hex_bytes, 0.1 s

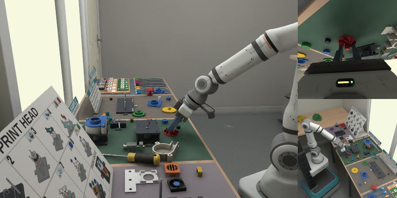R 96 414 917, -52 84 17, -30 1 -95, 28. Camera 1244, 0 31 95, 100 -1 0

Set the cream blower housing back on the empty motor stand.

7BF81E7937F4841790BF0
